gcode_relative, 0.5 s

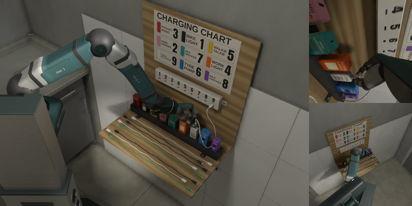R 162 -665 979, -36 -55 -75, 73 -67 14, 0, tips 14 37 123, 18 58 125, 7 45 63. Base. Camera -812 -488 1989, 74 0 -67, 0 -100 0

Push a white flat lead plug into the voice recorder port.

G91 G1 X1.4 Y-0.3 Z4.3
M100 (thumb) 0.9 -5.6 2.8
M100 (index) -1.1 6.3 4.2
